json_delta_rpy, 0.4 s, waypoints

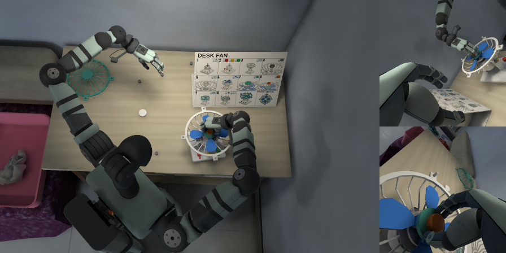R 480 5 179, -2 2 -100, -47 88 3, 34, tips 14 15 104, 20 63 105, 5 62 105, -8 34 56. L 462 335 313, 16 -36 -92, -33 86 -39, 53, tips 12 -6 104, 20 -72 105, 5 -72 105, -8 -34 55. Base. Camera -7 -260 1580, 29 23 -93, 71 -70 5

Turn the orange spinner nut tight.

{"right": {"position": {"x": 0.0, "y": 0.0, "z": -2.5}, "rotation": {"roll": -0.1, "pitch": 0.1, "yaw": 8.3}, "grip": 0.41, "thumb": {"thumb_x": -1.7, "thumb_y": 1.6, "thumb_z": -0.1}, "index": {"index_x": 0.1, "index_y": 0.2, "index_z": 0.3}, "middle": {"middle_x": -0.1, "middle_y": 1.4, "middle_z": 1.1}, "ring": {"ring_x": 0.0, "ring_y": 0.0, "ring_z": 0.1}}, "left": {"position": {"x": 0.4, "y": 0.2, "z": -0.2}, "thumb": {"thumb_x": 0.0, "thumb_y": -0.2, "thumb_z": 0.0}, "index": {"index_x": 0.0, "index_y": -0.3, "index_z": 0.0}, "middle": {"middle_x": 0.0, "middle_y": 0.2, "middle_z": 0.0}, "ring": {"ring_x": 0.0, "ring_y": -0.3, "ring_z": 0.6}}}
